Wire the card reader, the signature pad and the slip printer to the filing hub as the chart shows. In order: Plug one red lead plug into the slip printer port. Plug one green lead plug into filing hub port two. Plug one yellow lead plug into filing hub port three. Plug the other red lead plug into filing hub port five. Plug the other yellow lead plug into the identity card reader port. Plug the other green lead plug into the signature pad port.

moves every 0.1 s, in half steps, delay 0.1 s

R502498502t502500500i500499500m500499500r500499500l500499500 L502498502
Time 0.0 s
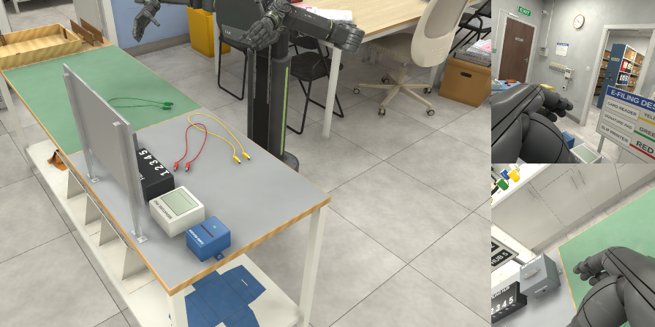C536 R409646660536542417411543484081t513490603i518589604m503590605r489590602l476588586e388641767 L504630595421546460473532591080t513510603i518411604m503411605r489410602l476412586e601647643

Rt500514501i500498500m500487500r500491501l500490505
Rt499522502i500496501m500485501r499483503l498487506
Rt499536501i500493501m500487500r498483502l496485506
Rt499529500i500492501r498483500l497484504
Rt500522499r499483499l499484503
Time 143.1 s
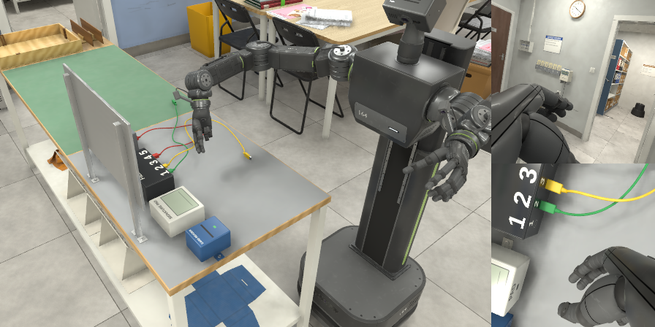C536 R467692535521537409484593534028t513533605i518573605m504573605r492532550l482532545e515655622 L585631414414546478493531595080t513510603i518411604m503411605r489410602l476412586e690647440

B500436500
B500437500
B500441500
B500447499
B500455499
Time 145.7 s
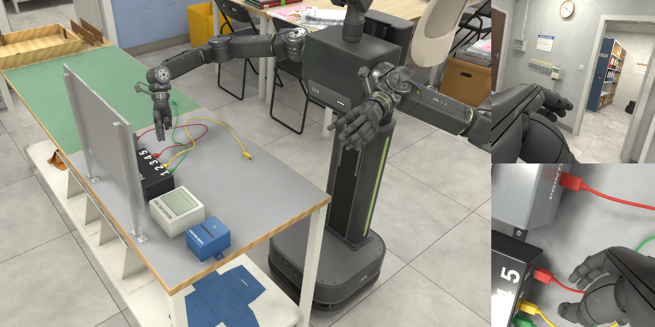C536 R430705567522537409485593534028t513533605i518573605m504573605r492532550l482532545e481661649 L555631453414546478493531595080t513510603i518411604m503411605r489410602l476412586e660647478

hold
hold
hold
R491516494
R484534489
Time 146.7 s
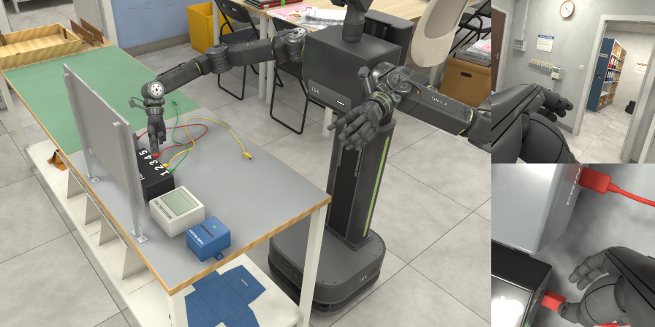C536 R425717562521536409484593534028t513533605i518573605m504573605r492532550l482532545e480666639 L555631453414546478493531595080t513510603i518411604m503411605r489410602l476412586e660647478

R521502473
R517500481
hold
hold
hold
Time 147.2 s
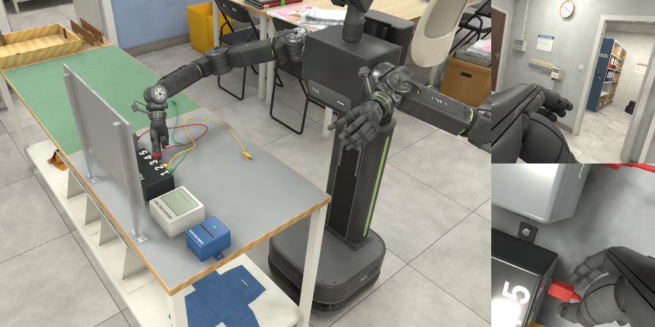C536 R428718558521537409484593534028t513533605i518573605m504573605r492532550l482532545e480667638 L555630453414546478493531595080t513510603i518411604m503411605r489410602l476412586e661647478

hold
Rt502513495i500488500m500488500
Ri500487500m499491502
Ri500487500m499491502
Rt501506496i500489499m500490501
Rt502509494i500487498m500488499
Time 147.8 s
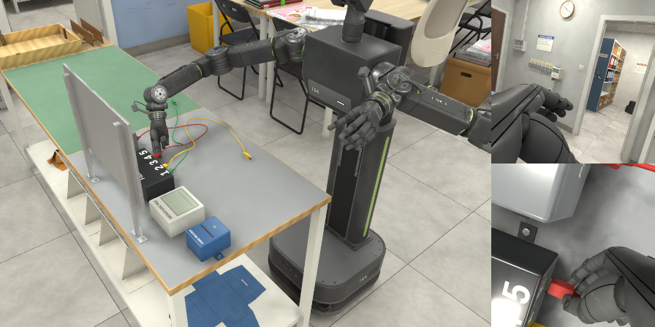C536 R428718558521537409484593534009t514542602i518564606m503563607r492532550l482532545e480667638 L555630453414546478493531595080t513510603i518411604m503411605r489410602l476412586e661647478

Rt503510493m501489498
Rt503513491m501487497
Rt503517489m501486496
Rt503520488m501486494
Rt502523486
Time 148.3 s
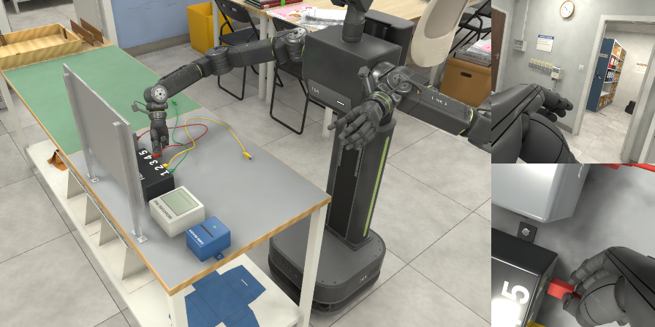C536 R428718558521537409484593534003t516542600i518562606m503554607r492532550l482532545e480667638 L555630453414546478493531595080t513510603i518411604m503411605r489410602l476412586e660647478

hold
Rt499504499
Rt499505498
Rt499508497
R498498498t499513494
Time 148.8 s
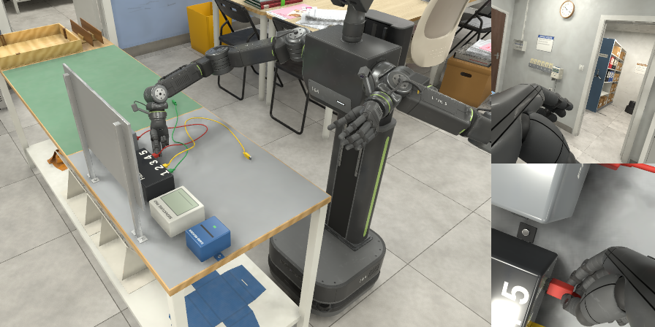C536 R428718558521537409484593534004t515541601i518562606m504553607r492532550l482532545e480667638 L555630453414546478493531595080t513510603i518411604m503411605r489410602l476412586e660647478

R495498493t499517491
R491500490t499520489
R488500488
R486500486
R483498483
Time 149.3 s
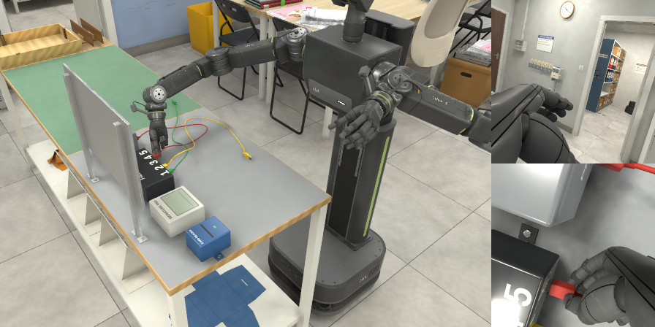C536 R427718557521537410485593534003t513543601i518563606m503555607r492532550l482532545e480667636 L555630453414546478493532595080t513510603i518411604m503411605r489410602l476412586e660647478

R485498483t505504497
R486498486t508505496
Rt510508494
R492496488t511512492
R492498488t510516491
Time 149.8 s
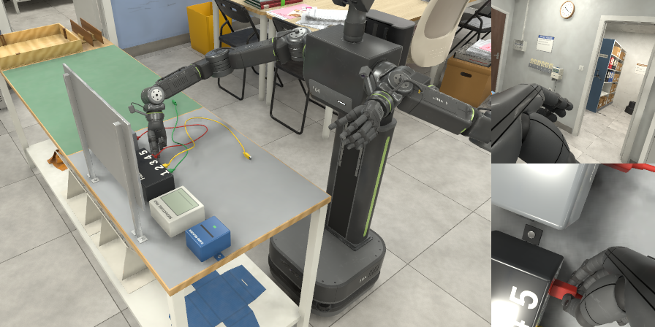C536 R426718556521537410485593535004t516541600i518561606m503554606r492532550l482532545e480667633 L555630453414546478493532595080t513510603i518411604m503411605r489410602l476412586e660647478

R489498490t508519489
R489498494
R487498494
R487498494t495506498
R489498492t493509497
Rt493512495
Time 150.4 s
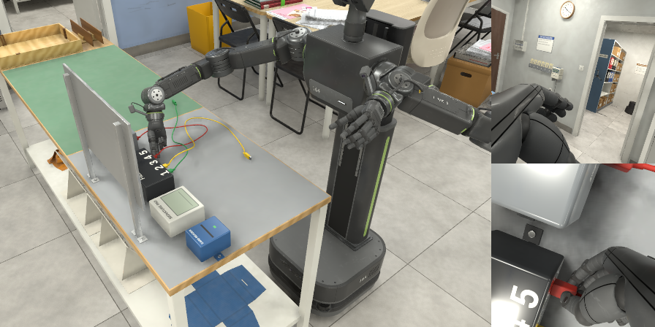C536 R426718556521537410485593535003t517542601i518562606m503554606r492532550l482532545e480667633 L556630453414546478493532595080t513510603i518411604m503411605r489410602l476412586e660647478

Rt494516492
Rt496519489
Rt498521487
hold
hold
R495500495
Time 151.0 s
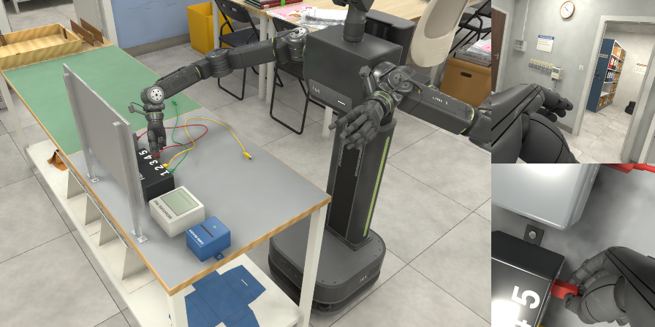C536 R426718556521537410485593535003t513544601i518563606m502556607r492532550l482532545e479667632 L555630453414546478493532595080t513510603i518411604m503411605r489410602l476412586e660647478

R500500498
R504500503
R508500503
hold
R506498503
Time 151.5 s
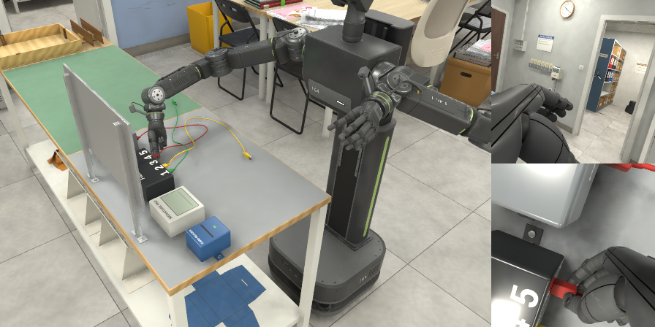C536 R426718556521537409485593534003t515544601i518563606m503556607r492532550l482532545e480667634 L555631453414546478493531595080t513510603i518411604m503411605r489410602l476412586e660647478

Rt501503498e499494504
Rt501505496
Rt500507494
Rt498512491m501488495
Rt496517489m501490495
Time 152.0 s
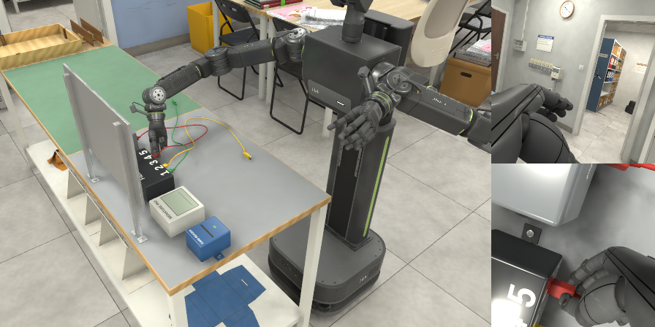C536 R427718556521537409484593534004t517541601i518561606m504552606r492532550l482532545e480667636 L555630453414546478493532595080t513510603i518411604m503411605r489410602l476412586e660647478

Rt491490504i501513500m500511500
Rt486477506i500516500
Rt485471505i499517499m500511500
Rt497482503i500509499m500513500
Rt506503501i500499500m500512500
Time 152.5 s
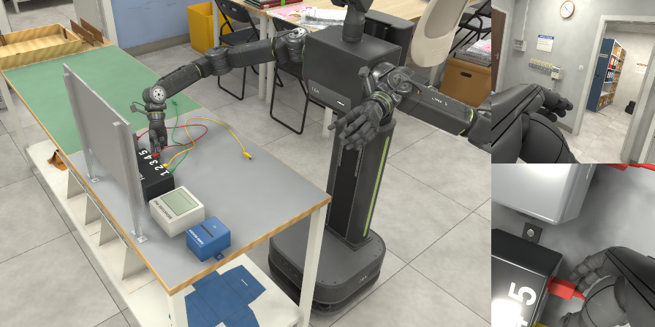C536 R427718556521537409484593534039t504519606i518577606m504564606r492532550l482532545e480667636 L555630453414546478493531595080t513510603i518411604m503411605r489410602l476412586e660647478

R502500502t509513499i500495500m499508500
Rt506514499m499503499
Rt503509499
Rt501505499
hold
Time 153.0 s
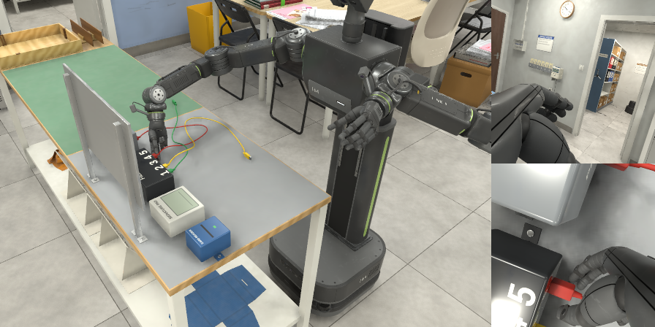C536 R427718557521537409484593534030t512531605i518574605m503573605r492532550l482532545e480667636 L555630453414546478493531595080t513510603i518411604m503411605r489410602l476412586e660647478

hold
R495498515
R489494529i499500500
R489478543
R494460548
R505444545
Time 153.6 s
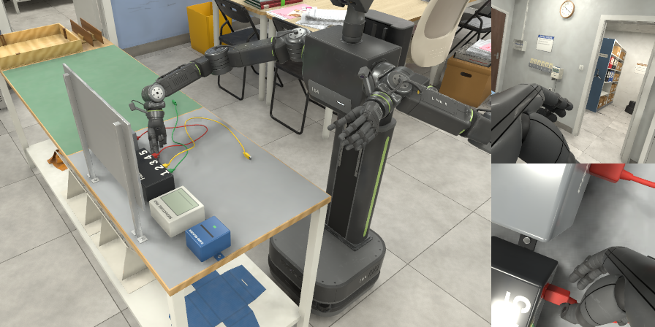C536 R425717560521537409484593534028t512533604i518574605m503573605r492532550l482532545e480666638 L555631453414546478493531595080t513510603i518411604m503411605r489410602l476412586e660647478

R509436542
R511442534
R510452526
R508470515
hold
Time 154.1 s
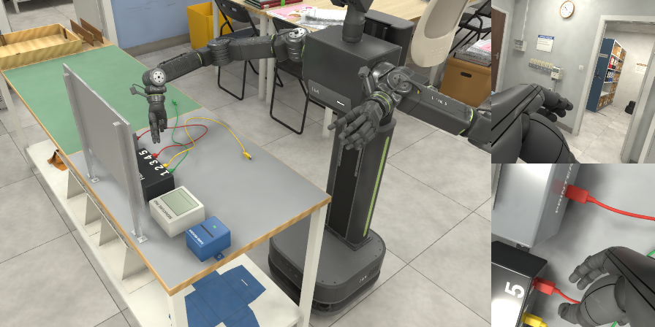C536 R426706568521537409484593534028t512533604i517574605m503573605r492532550l482532545e481661647 L555630453414546478493532595080t513510603i518411604m503411605r489410602l476412586e660647478

hold
hold
hold
R507498509501494506500
R513498516502490514500
R524496526504482523500
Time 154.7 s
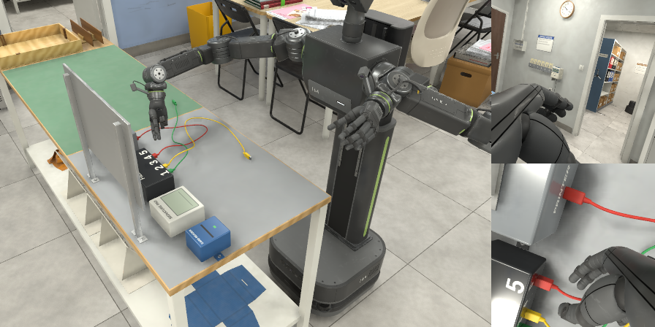C536 R427704569521537410483593534028t512533604i517574605m503573605r492532550l482532545e481661648 L555630453414546478493531595080t513510603i518411604m503411605r489410602l476412586e660647478

R531494534505476529500
R534492538507472534500
R536492540506470536500
R538494541506468537500
R540494541506468537500
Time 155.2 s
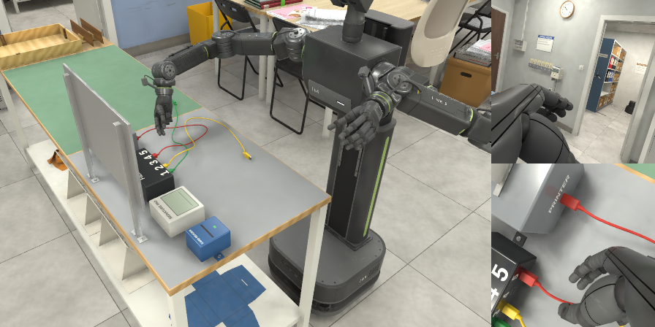C536 R432703576527545415459585533028t512533604i517574605m503573605r492532550l482532545e485658659 L555630453414546478493531595080t513510603i518411604m503411605r489410602l476412586e660647478

R539492543506468537500
R539492543506468537500
R540492541508468538500
R540492541508468538500
R540494541508470538500
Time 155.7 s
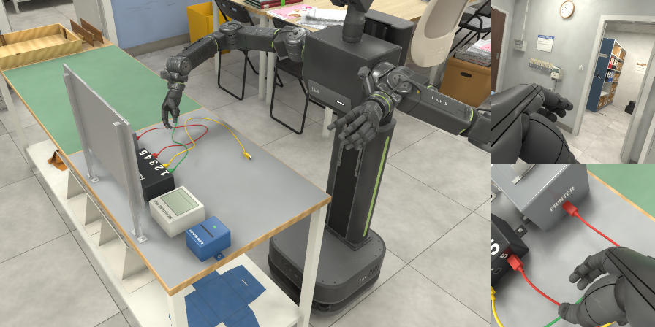C536 R440703585531557424431568524028t512533604i517574605m503573605r492532550l482532545e492654671 L555630453414546478493531595080t513510603i518411604m503411605r489410602l476412586e660647478

R540492541506470537500
R540492541506468537500
R542494541506468537500
R540494541506468537500
R540494541506468537500
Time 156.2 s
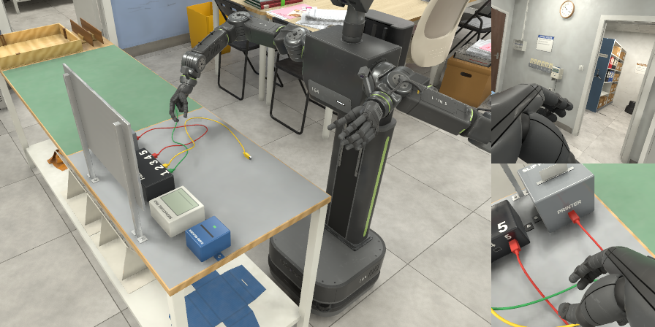C536 R448702594529570434411545509028t512533604i517574605m503573605r492532550l482532545e500648681 L555630453414546478493531595080t513510603i518411604m503411605r489410602l476412586e660647478

R540492541506468537500
R542492541508470538500
R542494541508470538500e551470533
R542494541508468538500
R542494541506468537500
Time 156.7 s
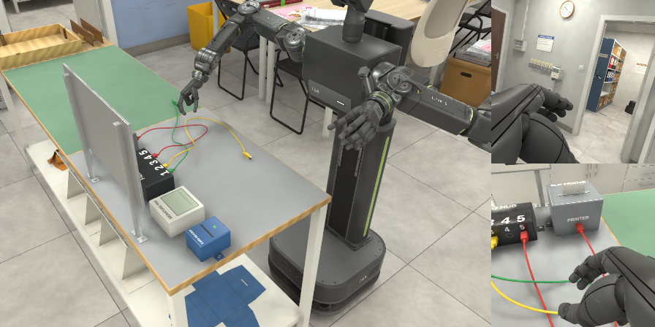C536 R456701603521580444402518489028t512533604i517574605m503573605r492532550l482532545e511640689 L555630453414546478493531595080t513510603i518411604m503411605r489410602l476412586e660647478

R544496542506468537500
R542494541506470537500
R542494541506470536500
R542494539506470536500
R540496537507472534500
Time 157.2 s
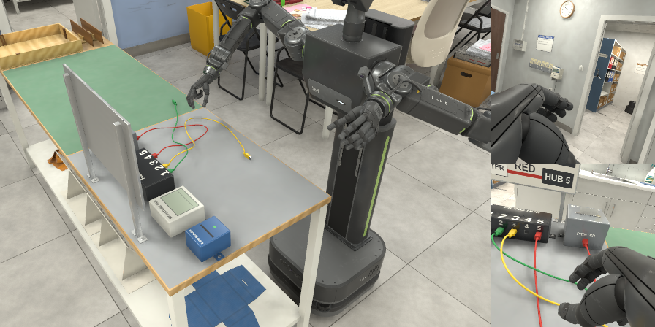C536 R464700612510587451406492468028t512533604i517574605m503573605r492532550l482532545e523634695 L555630453414546478493531595080t513510603i518411604m503411605r489410602l476412586e660647478

R533496532506476527500
R524498524505482521500
R516500515502488512500
hold
R504500503
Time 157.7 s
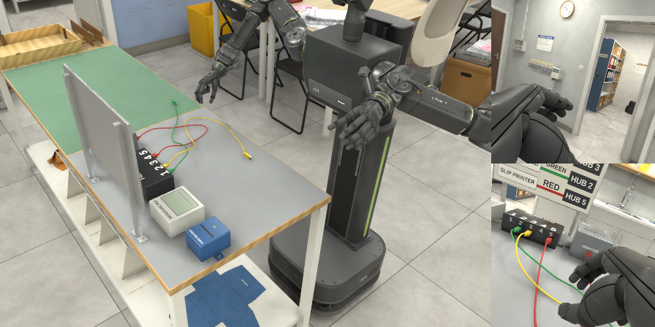C536 R470699618500590456415476453028t512533604i517574605m503573605r492532550l482532545e531629697 L555630453414546478493532595080t513510603i518411604m503411605r489410602l476412586e660647478

hold
hold
hold
B500503500
B500512500
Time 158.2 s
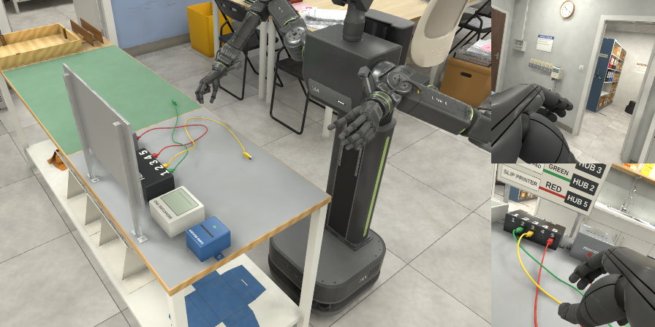C536 R470700618500590455416476452028t512533604i517574605m503573605r492532550l482532545e531628697 L555630453414546478493531595080t513510603i518411604m503411605r489410602l476412586e660647478

B500524500
B500537500
B500548500
B500556500
B501561500
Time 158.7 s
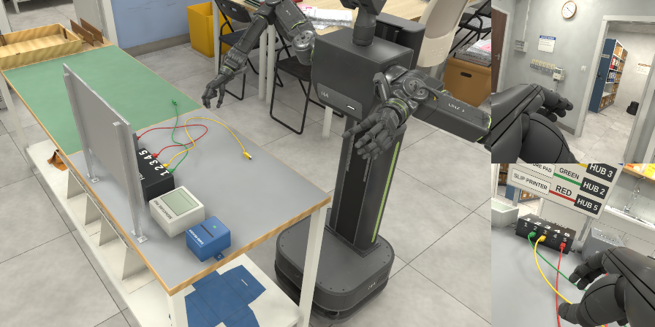C536 R479700607500589455416476452028t512533604i517574605m503573605r492532550l482532545e540628685 L564630442414546478493532595080t513510603i518411604m503411605r489410602l476412586e670648467

B501564500
B500563500
B500559501
B500553501
B500545500
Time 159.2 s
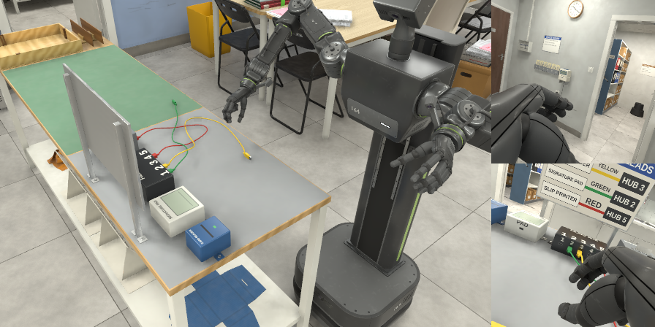C536 R499699580500590456416476452028t512533604i517574605m503573605r492532550l482532545e560628659 L584631415414546478493531595080t513510603i518411604m503411605r489410602l476412586e689647441

B500534500
B500521500
hold
hold
hold
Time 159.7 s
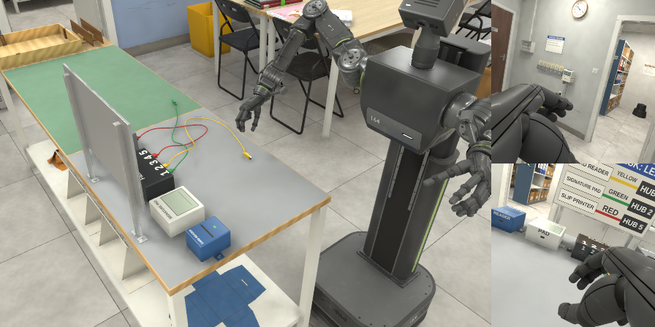C536 R509699567500590456416476452028t512533604i517574605m503573605r492532550l482532545e569628647 L594631402414546478493531595080t513510603i518411604m503411605r489410602l476412586e699646428

hold
hold
hold
hold
hold
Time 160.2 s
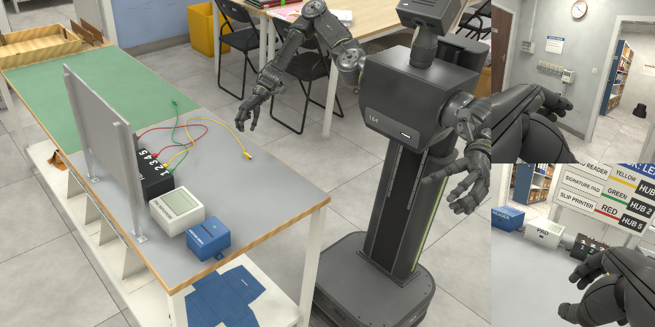C536 R509699568500590455416476452028t512533604i517574605m503573605r492532550l482532545e569628647 L594631403414546478492531595080t513510603i518411604m503411605r489410602l476412586e699647429

hold
hold
hold
R502516500
R502536502
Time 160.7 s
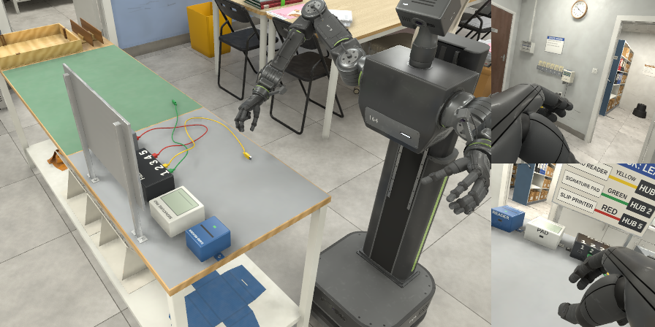C536 R508700568500590455416476452028t512533604i517574605m503573605r492532550l482532545e569628647 L593630403414546478493531595080t513510603i518411604m503411605r489410602l476412586e699647429

R500556502
R502568502
R502564502
R502554500
R502532500
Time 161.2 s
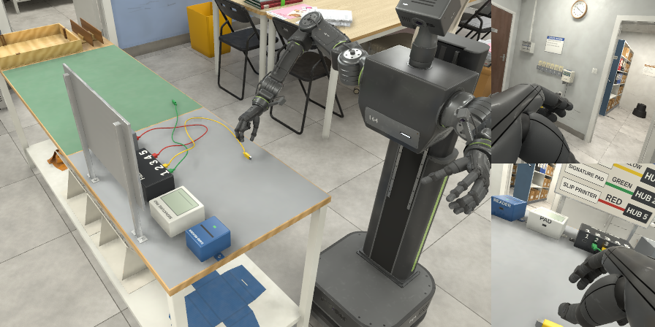C536 R508711569500589455416476452028t512533604i517574605m503573605r492532550l482532545e569640649 L593630403414546478493531595080t513510603i518411604m503411605r489410602l476412586e699647429

hold
R502504500
hold
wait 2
R502516502
R500534502
